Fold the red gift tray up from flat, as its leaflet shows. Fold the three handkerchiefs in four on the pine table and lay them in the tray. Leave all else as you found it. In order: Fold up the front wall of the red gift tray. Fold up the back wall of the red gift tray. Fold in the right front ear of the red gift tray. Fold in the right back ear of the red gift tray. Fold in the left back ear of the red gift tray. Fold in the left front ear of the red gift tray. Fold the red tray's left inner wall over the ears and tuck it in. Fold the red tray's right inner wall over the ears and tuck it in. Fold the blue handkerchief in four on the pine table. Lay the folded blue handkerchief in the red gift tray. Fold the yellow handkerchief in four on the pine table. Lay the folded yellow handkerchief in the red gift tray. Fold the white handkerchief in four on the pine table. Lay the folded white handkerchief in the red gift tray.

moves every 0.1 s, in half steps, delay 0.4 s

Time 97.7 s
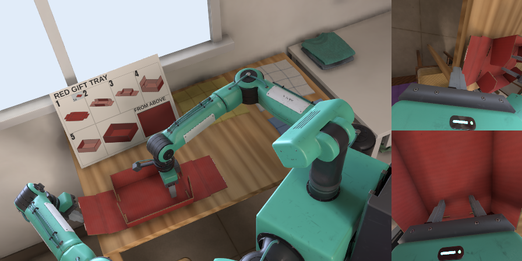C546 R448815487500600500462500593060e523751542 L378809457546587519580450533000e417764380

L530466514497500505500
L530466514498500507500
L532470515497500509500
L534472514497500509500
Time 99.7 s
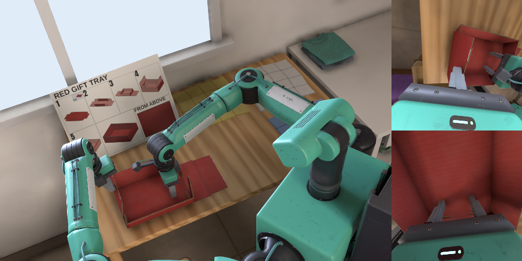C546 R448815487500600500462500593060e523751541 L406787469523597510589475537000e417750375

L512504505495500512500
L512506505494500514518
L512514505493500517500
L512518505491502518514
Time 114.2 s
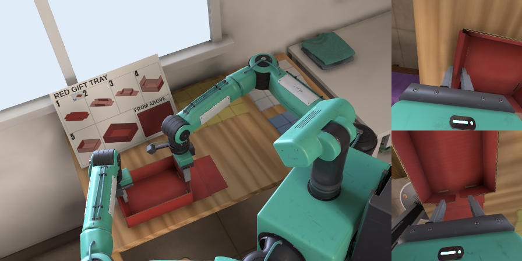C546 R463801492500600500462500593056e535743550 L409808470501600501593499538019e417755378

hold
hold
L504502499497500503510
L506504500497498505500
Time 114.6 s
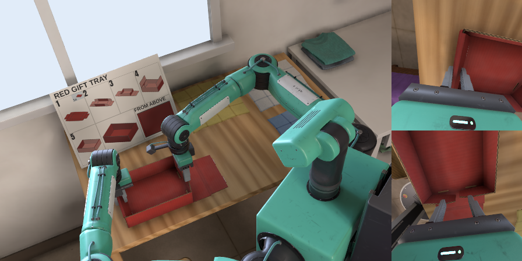C546 R462801492500600500462500593056e535743550 L409808470501600501593498538019e417755378

L506510500497498505500
L504516501
L504520501
L504524499
L502520499
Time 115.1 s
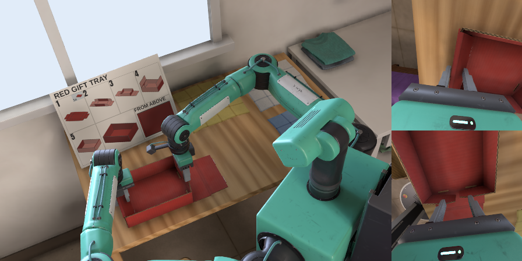C546 R462801492500600500462500593056e535743550 L410808470500600500592500538029e417755378

L500512500
L500506500
hold
hold
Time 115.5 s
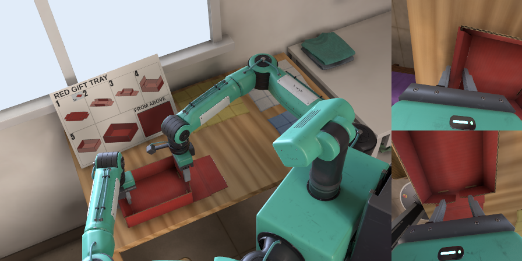C546 R462801492500600500462500593056e535743550 L410812470499600500592501538030e417757378

hold
L499502498500500500492
L496504499499500498490
L493502498500500500490
L492502496501500502490
R502510499 L492502496499500503490
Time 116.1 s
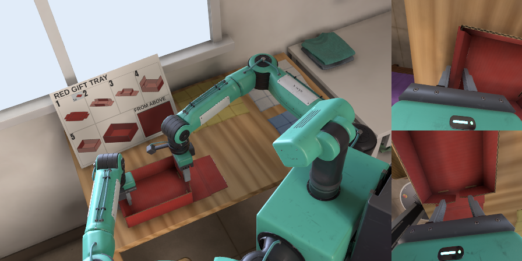C546 R462801492500600500462500593056e535743550 L410813470499600500592501538030e417758378

L492502496497500503490
R502508499 L492502496497498505490
L492502496497498505490
L494502496499500504490
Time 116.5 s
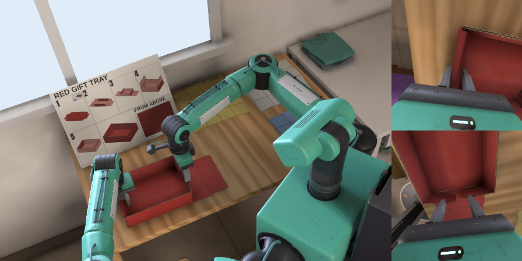C546 R462801492500600500462500593057e535743550 L409813470501600501593498537024e417758378

L497502497499500503491
L499502498497498503492
L499502498497498503493
L502502499499500503495
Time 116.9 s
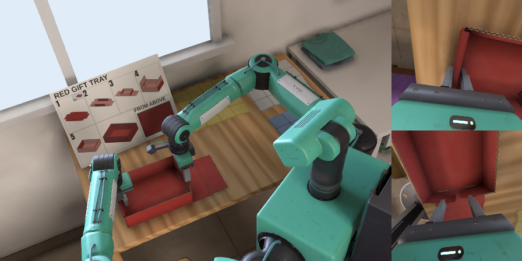C546 R462801492500600500462500593056e535743550 L408813470501600501593499538018e417758378

L502502499500500500495
R503510501 L504502501500500500495
hold
hold
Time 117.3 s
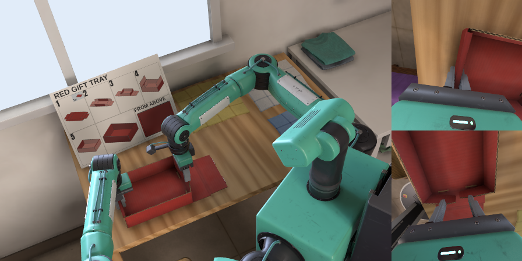C546 R462801492500600500462500593056e535743550 L408813470500600500592500538010e417758377

L504504501
L502510499
L502516499
L502522499
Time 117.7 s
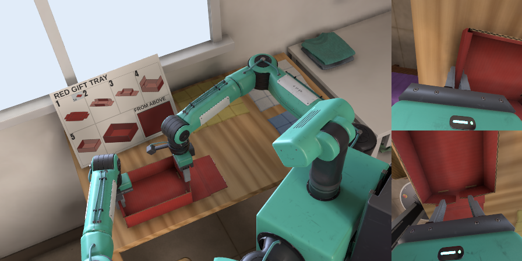C546 R462801492500600500462500592056e535743550 L408813469500600500593500538008e417758377

L502528499
L502530499
R500510500 L502532499
L502534499
hold
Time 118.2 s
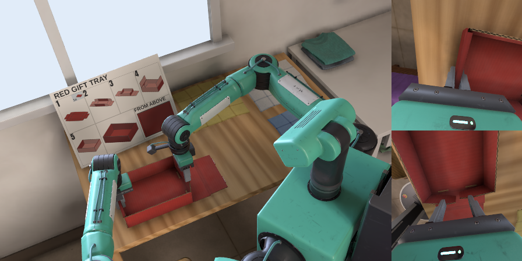C546 R463801492500600500462500593056e535744550 L408813469500600500593500537009e417758378

L504530499
L504532499
hold
L501530497
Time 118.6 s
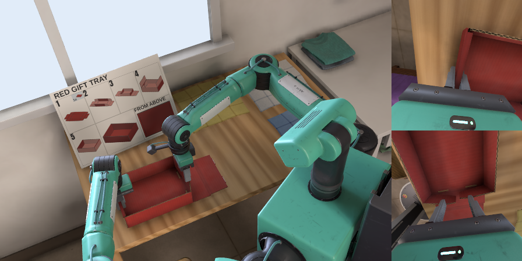C546 R463801492500600500462500593056e535744550 L408814470499600501593500537009e417759378

L501532497
hold
hold
R501494502500500500497
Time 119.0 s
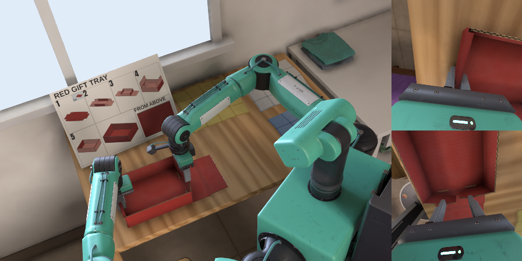C546 R463801492500600500462500593056e535744550 L408815470499600501593500537009e417759378

R505486503497500499492
R513474506
R521466508500502500496
R521474508499514503500
R520490508495526504497
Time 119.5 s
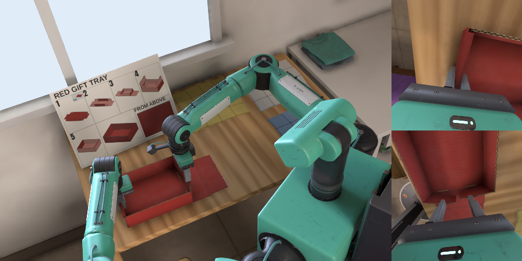C546 R463801493500600500462500593053e535744550 L408815470500600501593500538009e417760378

R520498508493532504500
R521500508494534506495
R522502510494534506500e536500520
R525502511493534504496
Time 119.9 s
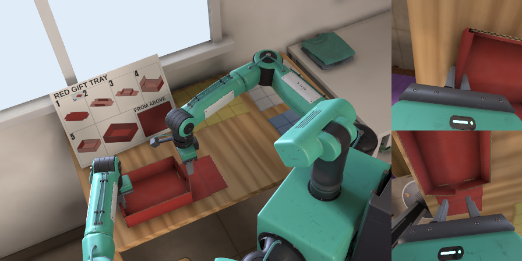C546 R467795494499600499466501594044e539741553 L408815470500600501593500538009e417760378

R527502512493534504500
R526504510494532506495
R526504510494532506500
R525506511493534504496
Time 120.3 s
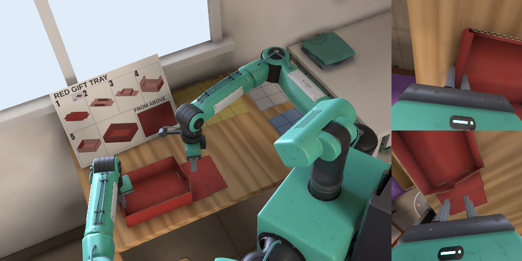C546 R471795496494600495491505599036e546742557 L408815470500600501593500538009e417760377

R525506511493534504500
R525506511493532504496
R525508511493532504500
R525512511491532505496e542506512
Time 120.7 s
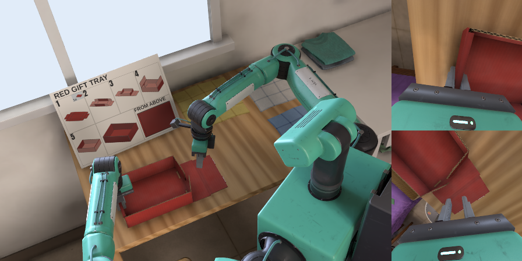C546 R477796498487599492516510598027e555743562 L408815470500600501593500538009e417760377

R525512511489532506500
R524512509489532504496
R523514507487532504500
R521516508487532504500
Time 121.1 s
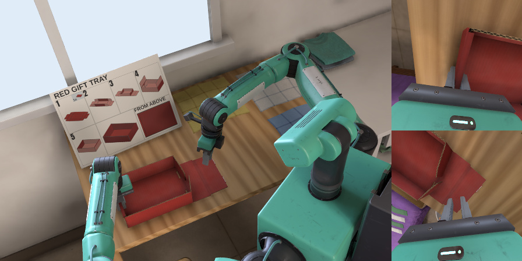C546 R483797501482598491540516590019e564745565 L408815470500600501593500538009e417760377

R522518510487532504500
R521518508487532504496
R519516507487532504500
R517516507489530504500
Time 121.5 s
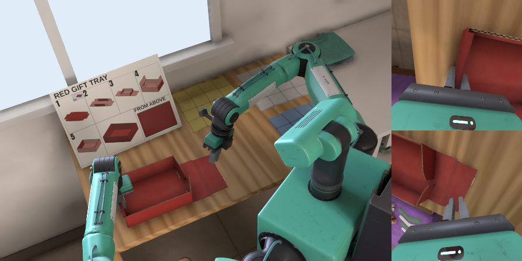C546 R489800503475596487560526576011e574748568 L408815470500600501593500538009e417760377

R515516508489530504500
R512516505489530504495
R512524505490522503500e530512501
R512532505495512504500e525514498
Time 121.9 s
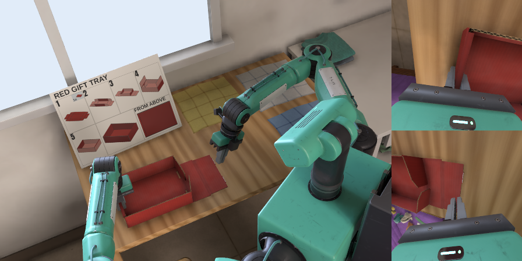C546 R493804505468594485575535556004e584752569 L408815470500600501593500538009e417760377

R507532502e515518500
R499528498499500503500e504516499
R496516499e497506499
R497504499
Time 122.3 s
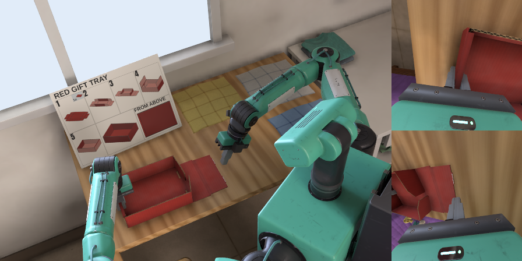C546 R496808506462591484584541536000e592755570 L408815470500600501593500538009e417760377

hold
hold
hold
hold
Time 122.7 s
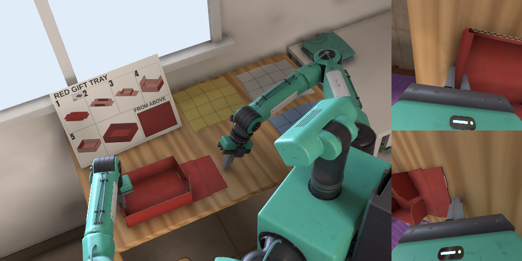C546 R497814507460590484583543534000e594758570 L408815470500600501593500538009e417760377

R497500499
R496500499
hold
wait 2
L501506497
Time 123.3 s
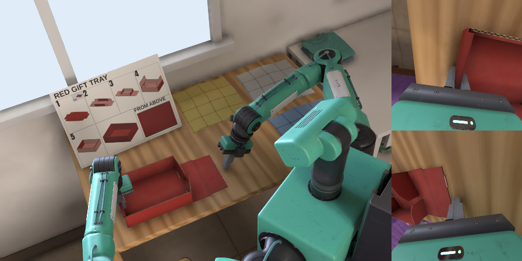C546 R497814506460590484583543534000e594758570 L408815470500600501593500538009e417760378

L501510497
L501504497
L503496497
L503494497499500498500
L501494497501500496500
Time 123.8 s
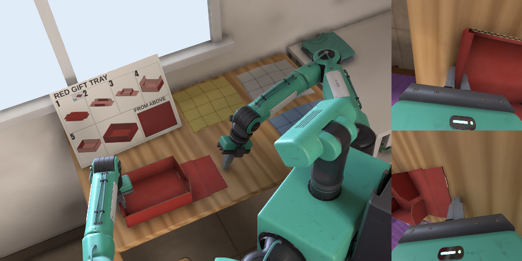C546 R497814507460590484583543534000e593758570 L408815470500600501593500538009e417760377

L502494499504500492500
L500496500505500490500
L499498498505500490500
L501500497503500491500
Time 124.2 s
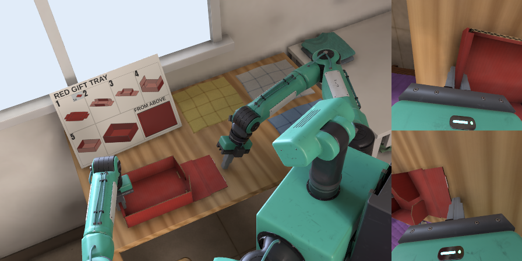C546 R496814507460590484584543534000e593758570 L408815470501600500593499538009e417760377

hold
L502498499
hold
hold
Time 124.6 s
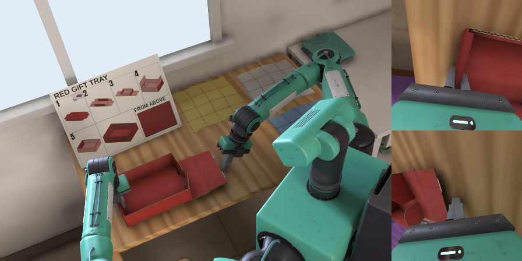C546 R496814507460590484583543534000e593758570 L408815470507600503592492537009e417761376

hold
hold
L501498497
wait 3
R499498498499500504500
R497498497497500509500
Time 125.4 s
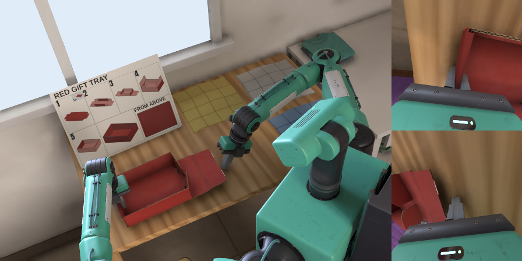C546 R496814507460590484583543534000e593758570 L408815469509600503592490537009e417761376

R494496496494500514500
R492494496492500521500
R490494495490502526500
R487494492488502529500
R484496490488500527500
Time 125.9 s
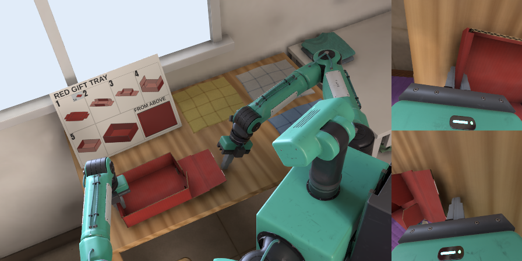C546 R496814506457589483582546534000e595759570 L408815469509600503592490537009e417761376

R480498490491500524500
R482498491493500519500
R487498494495500512500
R494498496
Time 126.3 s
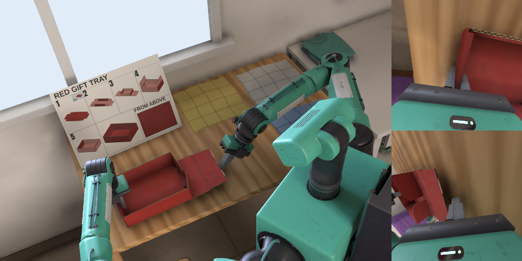C546 R493813505442578477572563529000e603763569 L408815469509600503592490537009e417761376

hold
hold
hold
hold
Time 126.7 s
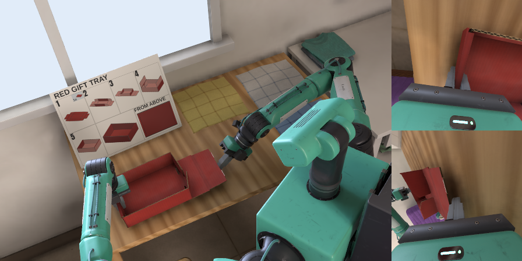C546 R490812504432568472563574525000e605767568 L408815469509600503592490537009e417761376

hold
R504498499
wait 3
L501498497502500499510
L501498497502500499509
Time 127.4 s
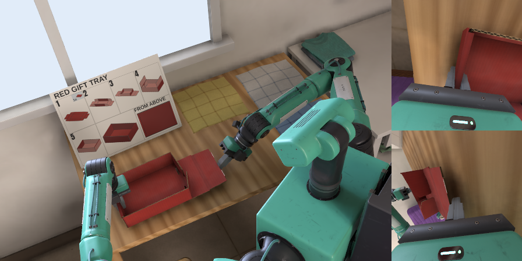C546 R490812503432567472563574525000e605767568 L408815469509600503592490537009e417761376

hold
hold
L502498499500500500512
L502496499
L499488498
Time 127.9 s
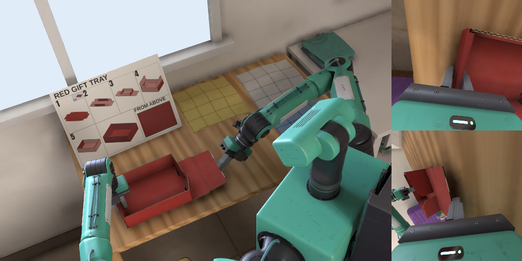C546 R490812503432567472563574525000e606767568 L408815469509599504592490537018e417761375

L499480498
L499470498
L499460498499498503500
L499446498
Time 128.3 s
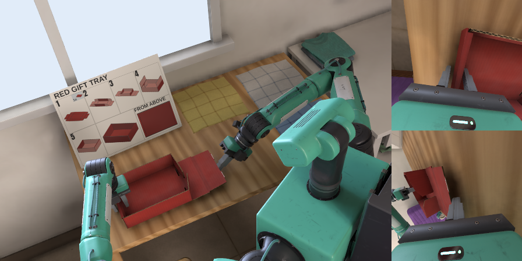C546 R490812503432567472563574525000e605767568 L408814469510599504592490537030e417761375

L499434498499500503500e499464509
L511438503499500504497
L533452512498500507500
L551474521496500508500
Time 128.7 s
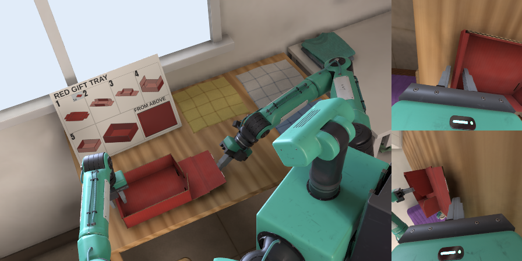C546 R490812503432567472563574525000e605767568 L407807469508600503592491538030e417759376

L558496523497500509500
L550522520496500508500
L530548509
L511560503500500500497
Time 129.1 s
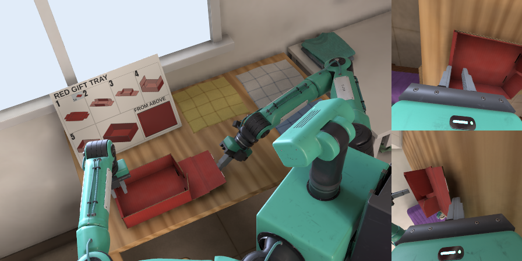C546 R490812503432567472563574525000e605767568 L412796471505600502592495538027e417752377

L504556499
L501542497e501518502
L501530497e501510502
L501518497
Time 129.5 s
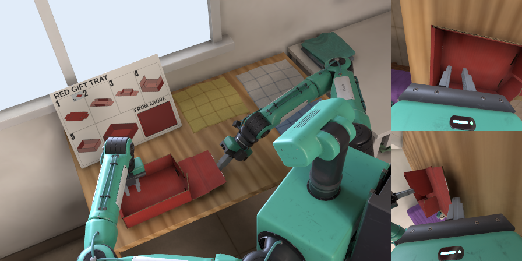C546 R490812503432567472562574525000e605767568 L420803475500600500592500538027e417753382

hold
L499500498
hold
hold
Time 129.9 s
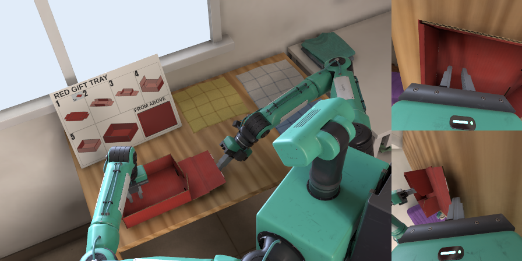C546 R490812503431567472562574525000e605767568 L420811475501600500592499538024e417758382

L502502499
L502512499
L501516497
L501514497
L499512498
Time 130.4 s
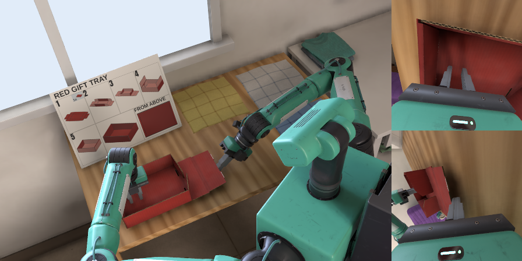C546 R490812503432567472563574525000e605767568 L420812475501600500592499538024e417758382

L499512498
L501512497
L501516497
L501518497
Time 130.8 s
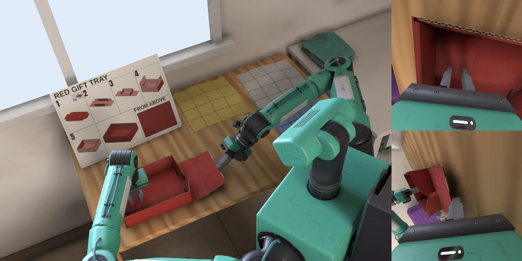C546 R490812503432567472563574525000e605767568 L420815475501600500592499538024e417760382

hold
hold
L501520497
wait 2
R495494497
R492488496501498497500
R489482497503498495500
R486476496503500491500
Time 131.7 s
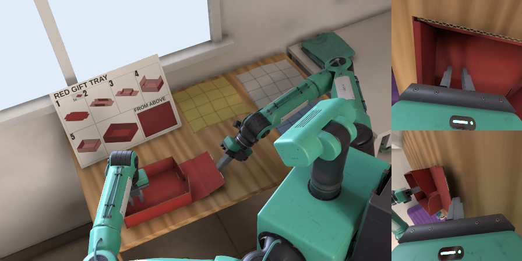C546 R490812503431567472562574525000e605767568 L420815475500600501592500538023e417760382

R484470495505500488500
R480464492506500486500e450466508
R480464492507500483500
R478466490507500483500
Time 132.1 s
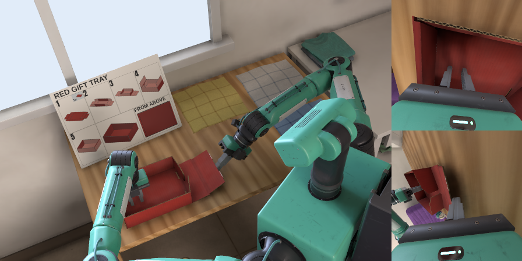C546 R489810503433569472564572527000e603766569 L420815475500600500592500538023e417760382

R476466491507500483500
R475466489507500483500
R473468488507500483500
R473470488507500483500
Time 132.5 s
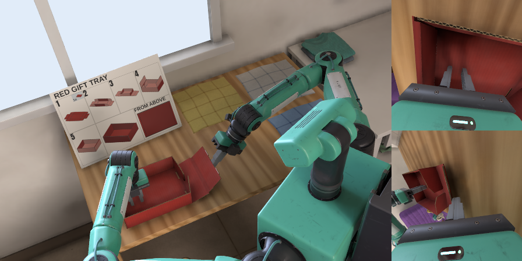C546 R486803502441577475571564529000e593759570 L420815475500600500592500538023e417760382

R471472488507500483500
R469474487508502485500
R468476485506502486500
R466480486506500486500
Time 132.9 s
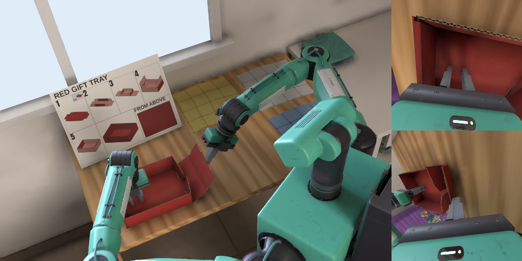C546 R481797500451585479578553533000e580752569 L420815475500600500592500538023e417760382

R466482486506500487500
R464484486505500488500
R463488484505500490500e446480477
R463490484505500490500e448476475
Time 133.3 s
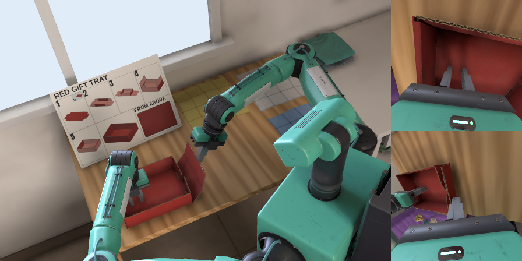C546 R475791497462591484584541534000e566746566 L420815475500600500592500538023e417760382

R468494485503500491500
R473496488502500493500
R480498492503500495500
R486498494503500497500
